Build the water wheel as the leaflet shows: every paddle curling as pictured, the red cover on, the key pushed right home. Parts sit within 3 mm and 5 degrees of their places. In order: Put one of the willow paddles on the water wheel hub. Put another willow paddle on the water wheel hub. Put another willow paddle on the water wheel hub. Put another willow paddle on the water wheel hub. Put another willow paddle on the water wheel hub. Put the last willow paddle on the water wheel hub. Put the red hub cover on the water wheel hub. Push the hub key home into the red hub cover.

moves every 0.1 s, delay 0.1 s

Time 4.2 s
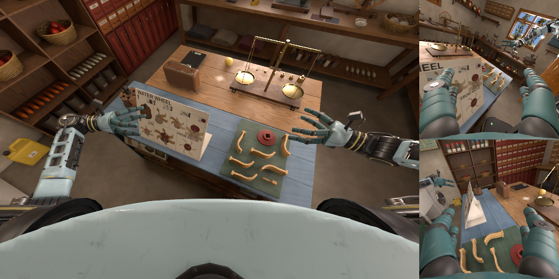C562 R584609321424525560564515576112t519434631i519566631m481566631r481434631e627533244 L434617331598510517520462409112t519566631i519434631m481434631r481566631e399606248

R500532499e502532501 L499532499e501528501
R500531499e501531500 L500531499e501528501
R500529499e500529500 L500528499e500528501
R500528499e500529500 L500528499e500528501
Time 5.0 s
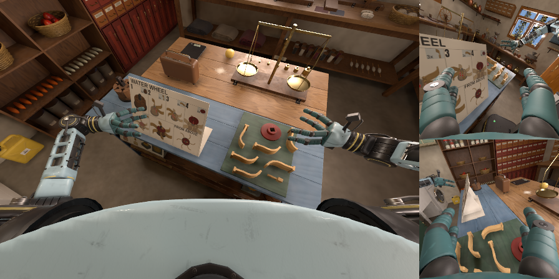C562 R584611321424525560564515576112t519434631i519566631m481566631r481434631e627534244 L434619331598510517520462409112t519566631i519434631m481434631r481566631e400606248

R500526499e500527500 L499527499e500528500
R500527499e500527500 L499527499e500528500
R500527499e500528500 L499527499e500528500
R500525499e499526500 L500525499e500528500
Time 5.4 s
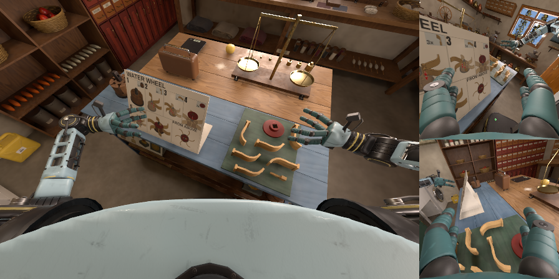C562 R584611321424525560564515576112t519434631i519566631m481566631r481434631e627534244 L434619331598510517520462409112t519566631i519434631m481434631r481566631e400606248

R500519499e498520499 L500519499e499525499
R500511499 L500511499e499517499
hold
hold
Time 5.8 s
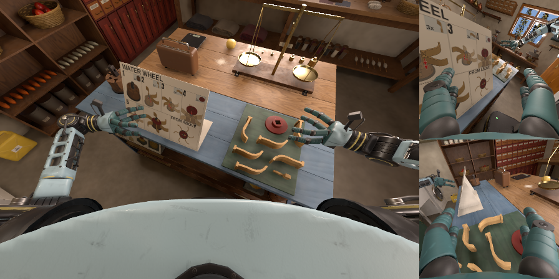C562 R584609321424525560564515576112t519434631i519566631m481566631r481434631e627533244 L434617331598510517520462410112t519566631i519434631m481434631r481566631e399605248

hold
hold
Re502505494
Re505513484
Re506517478
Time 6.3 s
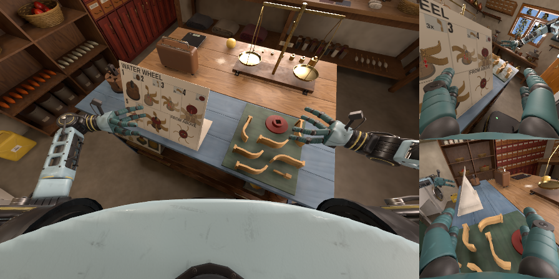C562 R584609321424525560564515576112t519434631i519566631m481566631r481434631e627533244 L434617331598510517520462410112t519566631i519434631m481434631r481566631e399605248

Re506520476
Re504519481
Re503517482
Re502518484
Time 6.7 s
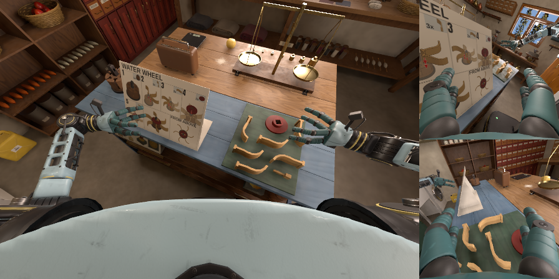C562 R584609321424525560564515576112t519434631i519566631m481566631r481434631e629539237 L434617331598510517520462409112t519566631i519434631m481434631r481566631e399605248

Re502517483
Re501517484
Re501517485
Re500517486
